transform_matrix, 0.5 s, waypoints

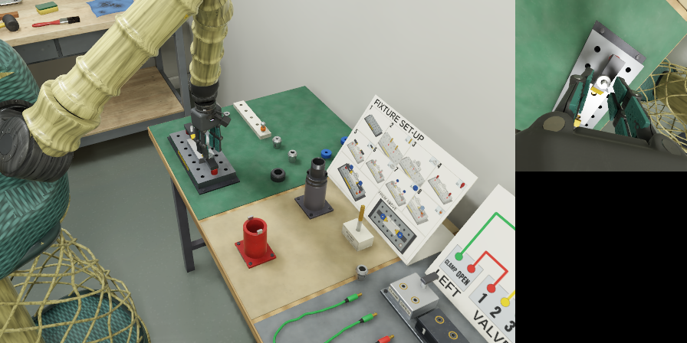R 579 -207 955, -1 0 -100, -99 13 1, 36. Camera -216 -1115 1894, 57 50 -66, 66 -75 0
matrix: -0.132 -0.991 -0.009 0.579 -0.991 0.132 -0.004 -0.207 0.005 0.008 -1.000 0.955; gripper: 0.036

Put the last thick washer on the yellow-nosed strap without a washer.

matrix: 0.282 -0.959 -0.007 0.670 -0.959 -0.282 -0.008 -0.144 0.006 0.009 -1.000 0.982; gripper: 0.040
